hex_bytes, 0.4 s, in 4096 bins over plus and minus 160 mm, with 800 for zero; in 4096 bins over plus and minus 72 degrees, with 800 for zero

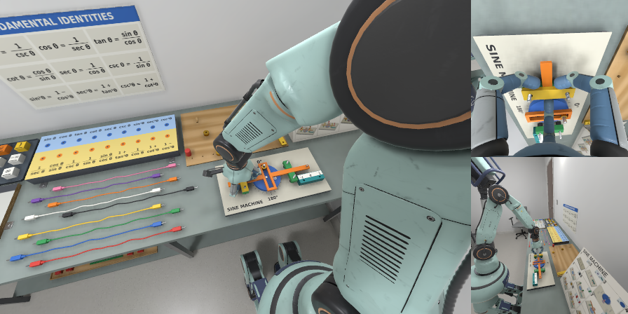R 14 592 288, 7 99 9, 30 -10 95, 33, tips 0 -24 131, 17 6 131, -27 14 134. Base. Camera 635, 0 84 55, 100 0 0

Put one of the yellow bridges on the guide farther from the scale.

80080080080080080093580081F8017D47F780E79984D82C800800800
